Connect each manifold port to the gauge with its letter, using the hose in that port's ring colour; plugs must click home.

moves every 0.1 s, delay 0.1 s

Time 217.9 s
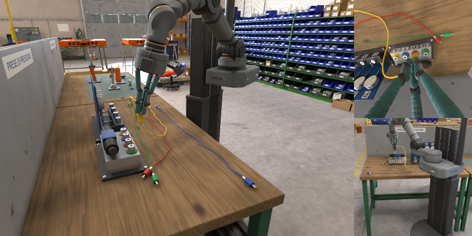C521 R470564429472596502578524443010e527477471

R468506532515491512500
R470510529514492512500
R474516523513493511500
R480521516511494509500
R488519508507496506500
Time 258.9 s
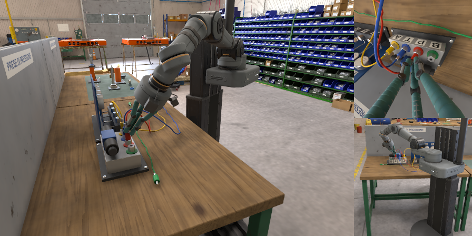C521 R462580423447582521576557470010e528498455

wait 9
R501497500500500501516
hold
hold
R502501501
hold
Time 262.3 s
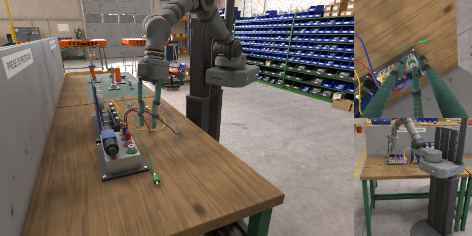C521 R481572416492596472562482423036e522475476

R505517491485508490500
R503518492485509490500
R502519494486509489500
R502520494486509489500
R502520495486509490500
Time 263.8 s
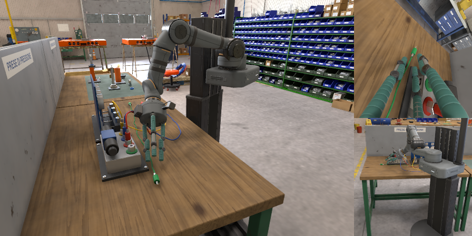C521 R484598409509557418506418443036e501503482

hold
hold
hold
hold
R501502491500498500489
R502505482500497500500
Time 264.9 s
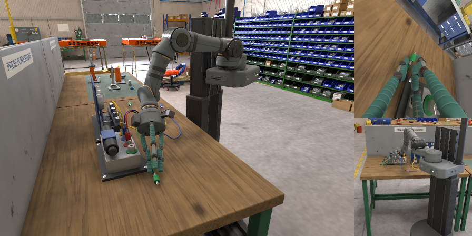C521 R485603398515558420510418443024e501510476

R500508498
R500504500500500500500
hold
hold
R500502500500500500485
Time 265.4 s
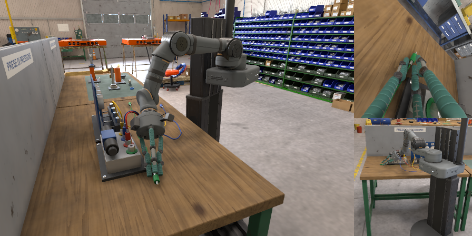C521 R485605397515557419510418444024e500513476

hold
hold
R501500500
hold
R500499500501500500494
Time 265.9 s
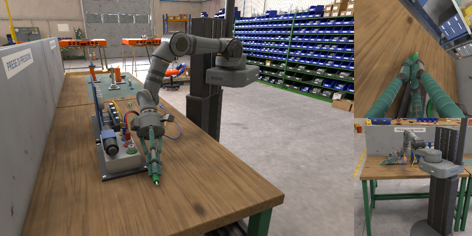C521 R485605397515557419510418444012e500514476

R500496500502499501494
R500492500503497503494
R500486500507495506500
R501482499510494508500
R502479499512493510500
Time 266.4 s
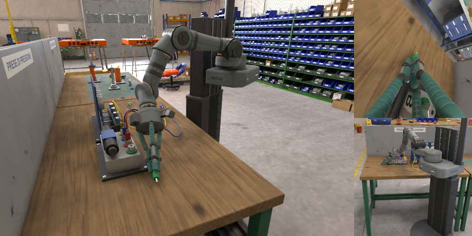C521 R485601397516564425518423438011e502508475

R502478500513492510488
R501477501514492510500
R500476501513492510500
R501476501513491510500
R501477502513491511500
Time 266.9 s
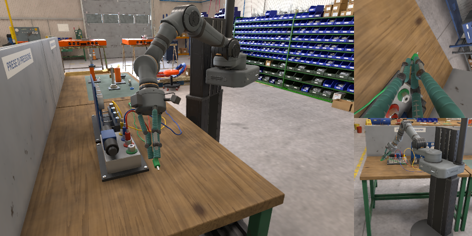C521 R486589398511582444541445427012e510492472

R501478504513492511500
R501478505513492510500
R501479506513492510500
R500480507514492510500
R499481509514492510500
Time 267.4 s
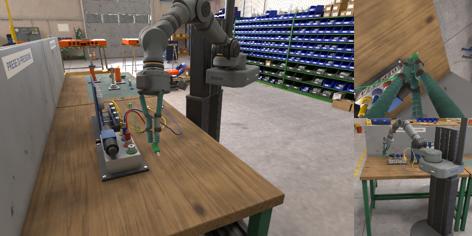C521 R486576400500594466561473426010e518485469

R497482510514492511500
R496483511514492511500
R494485512514492510500
R491488512514492510500
R487490512514492510500
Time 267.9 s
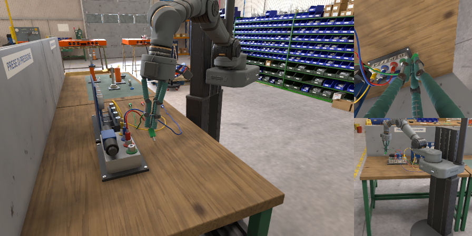C521 R483567406484598488574504433010e525484464

R484492511514492510500
R482497510513492510500
R481503508513492511500
R481508506514492511500
R484513503514492511500
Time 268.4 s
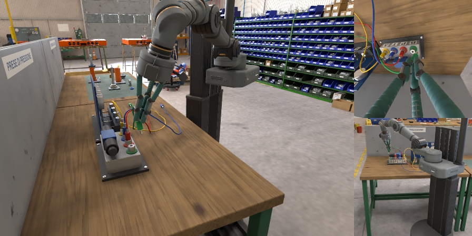C521 R473565411465593508579534449010e526493458

R486518502513492510500
R490518500512493509500
R494516500510494508500e507541490
R497512500507496506500e506526495
R498508501504498503500e503511499
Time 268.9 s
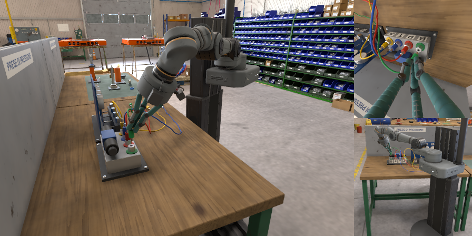C521 R468573411448583521577556469010e529514450

R499504501501499501500e498504500
hold
hold
hold
hold
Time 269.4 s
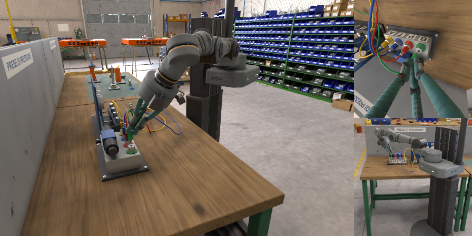C521 R467574412446582522576558471010e529518450

hold
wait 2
R500502500
R500505500
R500506501
R500505500
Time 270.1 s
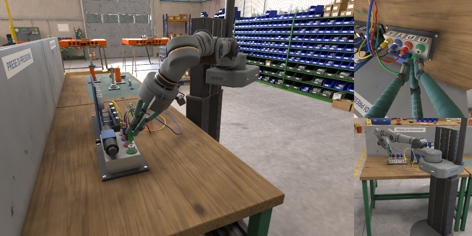C521 R467576411446581522576558471010e529518450

R499505500
R500506500
R500507500
R500508501
hold
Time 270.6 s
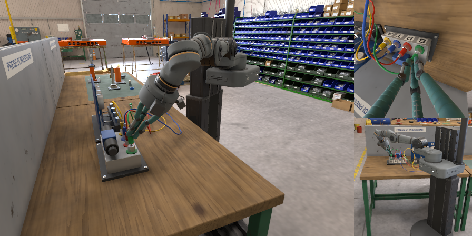C521 R467578411446581521576558471010e528519451

R500507500
hold
hold
hold
R500506501
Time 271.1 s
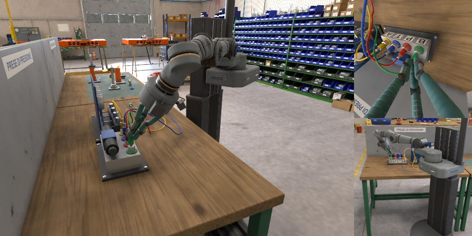C521 R467579411445581521576559471010e528520451

R500509501
R500514500
R500518500
R500520500
R499522501
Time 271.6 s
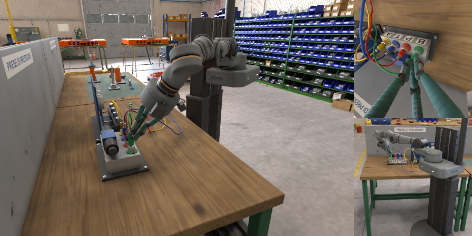C521 R467579411444580521574560471010e529521450

R499521501e502508498
R499517501e502505498
R499512501e501503497
R500507501
R500501501
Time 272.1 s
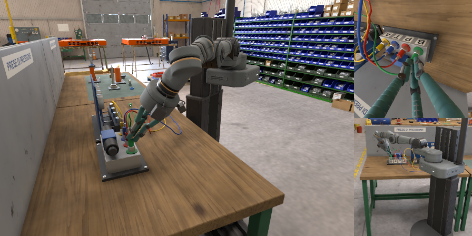C521 R467580411445580521575559471011e530522450

R500497502
R500496502
hold
R500496501
hold
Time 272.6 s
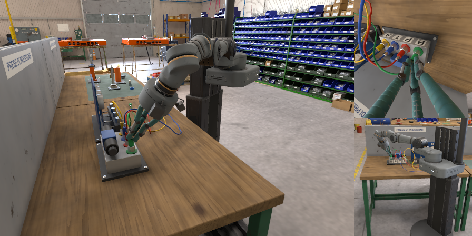C521 R467580411447582521577557471010e528519451

hold
R500496501500501501515
hold
hold
hold
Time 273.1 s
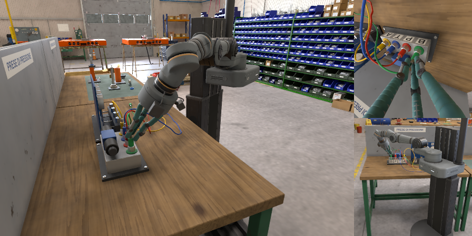C521 R467579412446582521576558470019e528519451

hold
hold
R502499500500500500510
R505493499501500499500e508501497
R510487498e516498492
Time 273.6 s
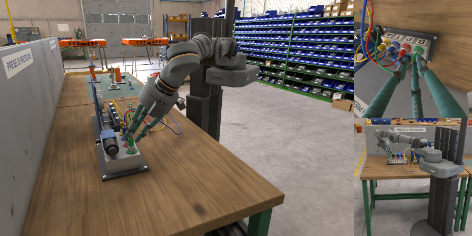C521 R468579412446582522576558470030e529519450

R516484504503500499500e521479494
R518483513505500499500e522463500
R516485524506501498500
R514488538507501497500
R512491548509501496500
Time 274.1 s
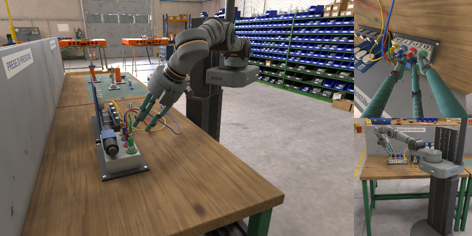C521 R475571418449581528578558474036e538507449

R509494554510501496500
R504497555510501496500
R501499555510501496500
R500499554510501496500
R499500555510502496500
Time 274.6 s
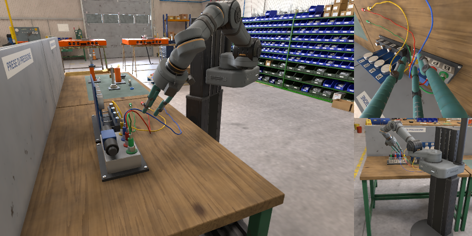C521 R478568447454579541581556483036e544490460

R497501555510502496500
R496501554510501496500
R496501554510501496500
R497502554510501495500
R496502553510501495500
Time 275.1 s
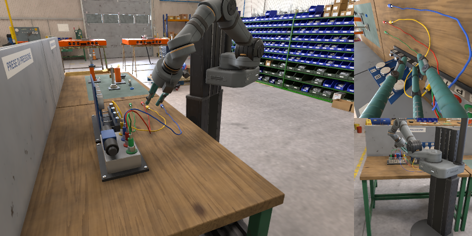C521 R476569476461574555585552492036e541483469

R495502553510501496500
R495502553510501496500
R495502553510501496500
R495503551510501496500e487505515
R495503545510501496500e486508512
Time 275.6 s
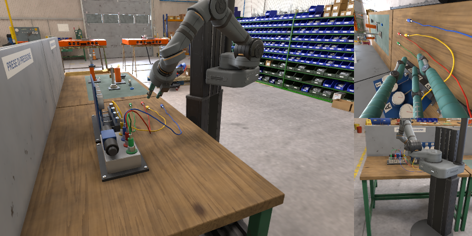C521 R473570504467565568589546499036e534482478

R497502535509501497500e488509508
R497501525508501497500e490508505
R498501515506500498500e493505502
R499500507
hold
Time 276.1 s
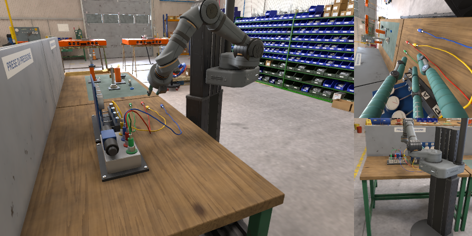C521 R472571519471557576591541505036e529485483

hold
hold
B498501500
B490506500
B478513500
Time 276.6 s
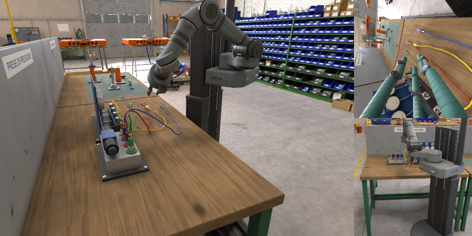C521 R471571519470557577591541505036e528485483

B465520500
B456525500
B450529500
B448530500
B450529501
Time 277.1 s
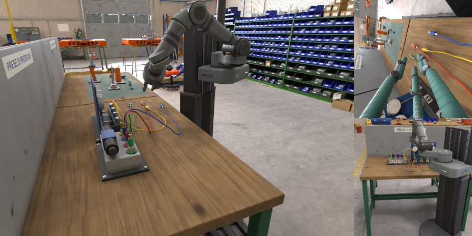C521 R462571542470557577591541505036e520486503

B456526501
B464520500
B475514500
B488507500
R502500498
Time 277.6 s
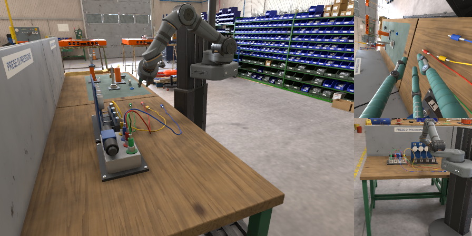C521 R453571564471557576591541505036e510485526

hold
hold
hold
hold
hold
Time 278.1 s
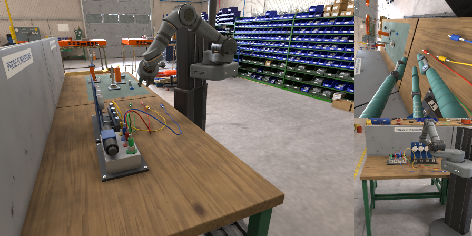C521 R453571563470557577591541505036e510486526

hold
R504508500
R508518499
R509531499
R507541499
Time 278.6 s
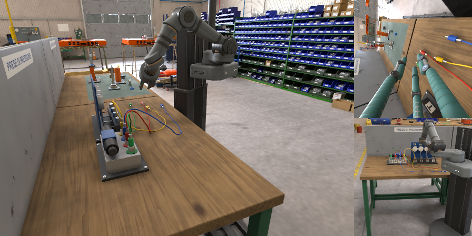C521 R455576563470557577591541505036e509488526

R504545499
R502542499
R501532500499499500500
R501520500
R500509500
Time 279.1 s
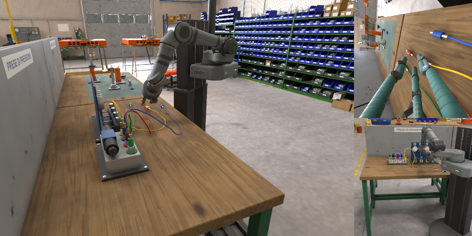C521 R457596563470557577591541505036e505503522

hold
R500500500
hold
hold
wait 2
R496500506500500500489
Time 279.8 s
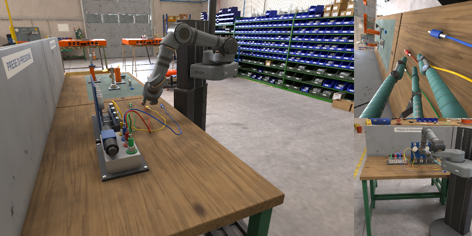C521 R457598563470557576591541505036e504505522

R493499512
R490499518
R488500521
R488503523
R489505523
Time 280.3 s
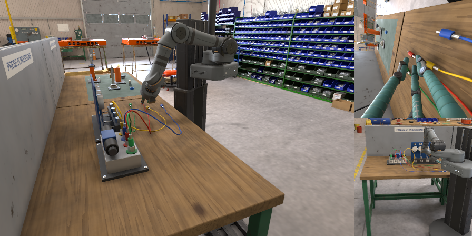C521 R453598570470557576591541505024e501504526

R492509519500499499500
R494511513
R497512507
R499511503
R500509501
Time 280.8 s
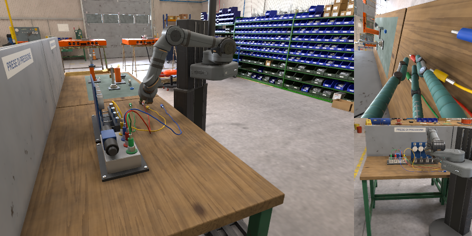C521 R449602578470558576591540506025e496508532

R500506499
R500503499
hold
hold
R501502499499500500490
R501501499499500500490
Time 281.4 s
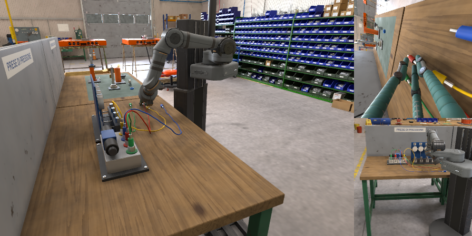C521 R448605579470557576591541506024e496510532

R501501499500500500490
R500500499500500500488
R500500500
R500498500499500499486
R500491499498500499500
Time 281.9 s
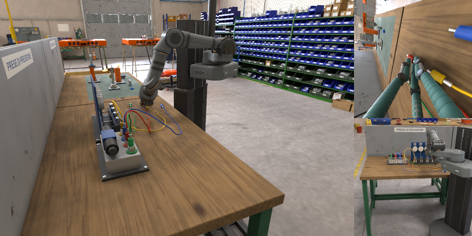C521 R449605578470558576591541506012e496510532

R499481497495501500500
R499470491490503499500
R498463484485504498500
R496461474482505498500
R495463464481505498500
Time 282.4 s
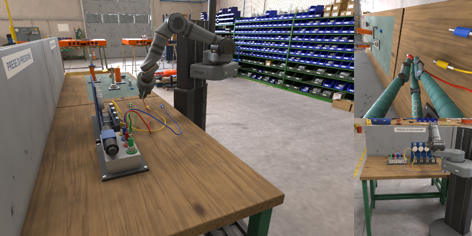C521 R448591573474571566592539495011e499494535

R494467457481505497500
R494472453481505497500
R493477451480505497500
R494479449480504498500
R493482448480504498500
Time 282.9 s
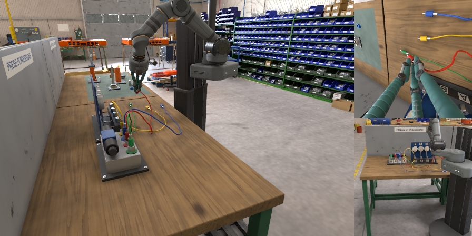C521 R445575550483590539592529474011e504476537

R494484447480505498500
R494486447480505497500
R494487446480504498500
R494489446480504498500
R495490446479505498500
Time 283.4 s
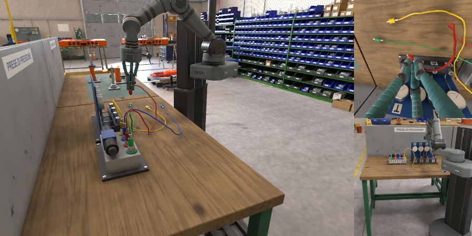C521 R443567522488599507590514459011e502472538

R495493445479505498500
R494495444480505498500
R494500444480504498500
R493505446479504498500
R493513455479505498500
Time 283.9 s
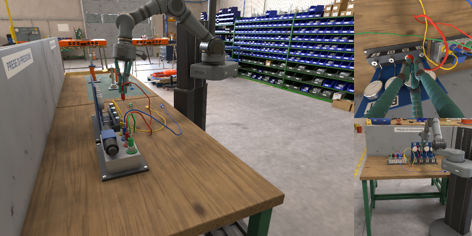C521 R440565493492596473586493450011e498475536

R493519466480505498500
R495520480482504498500
R496516492485504499500
R498509499489503499500
R500504500494501500500
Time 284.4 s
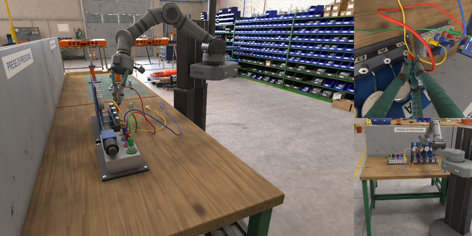C521 R438573480492584446582474449011e493483537

R501501500498501500500
hold
R500500499
hold
hold
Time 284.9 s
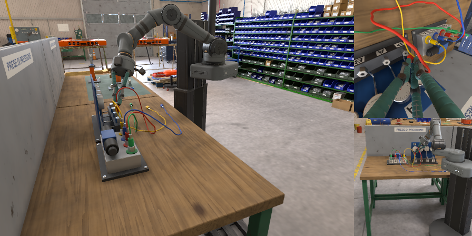C521 R438573480492582443581472449011e493485538

hold
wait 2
R501504501500499500500
R502508502501498500500
R501508501
R499505499
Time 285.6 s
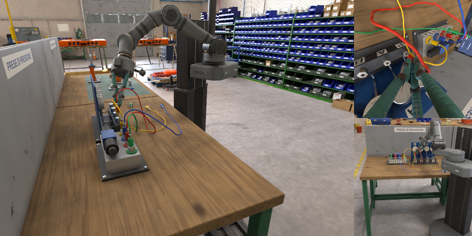C521 R438575481493582443582472450011e492485538

R498504498
R498504498
R499505499
R500506500
R501506501500500501500
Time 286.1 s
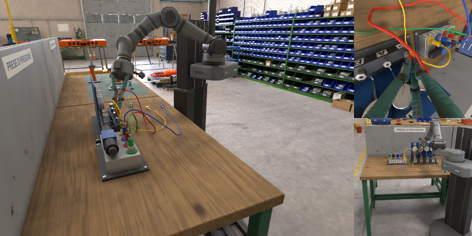C521 R437578480493582443582472450011e491487538

R501508501
hold
R500506500
hold
hold
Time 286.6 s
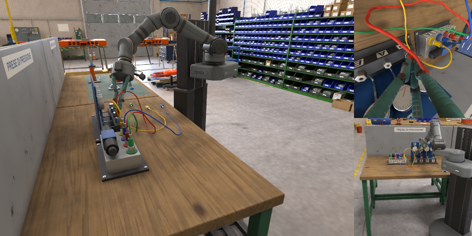C521 R438579480492581442582473450011e491488538

R500507500
R500510501
R500514501
R500518500
R501520500
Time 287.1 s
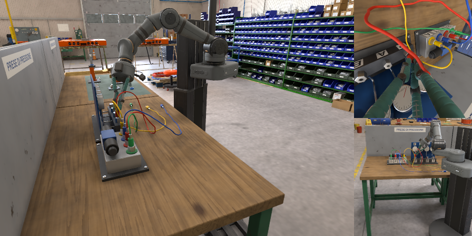C521 R437579480492580441582472450011e491489538

R501521500
hold
R501518500
R501513500
R501507500
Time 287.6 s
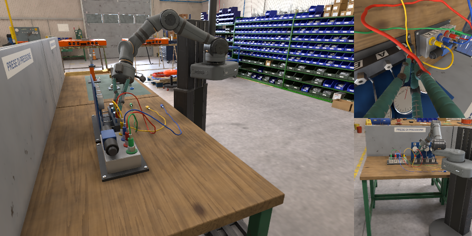C521 R437581480491580440582472451011e490490538

R501502500
R501497500
hold
hold
R501497500499500500515
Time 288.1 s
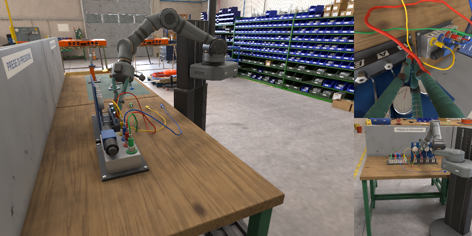C521 R437581480492582444582473450011e491489538

hold
hold
R500500501
hold
hold
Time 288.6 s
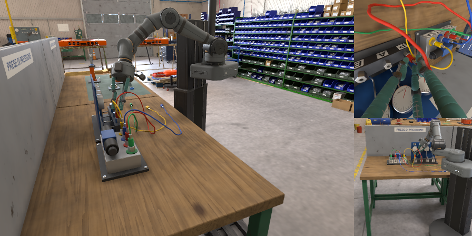C521 R438580480492582443582473450026e491488538

R500499501501500500510
R501495503
R502491506502499500500
R503487510506498501500
R504485512511497502500
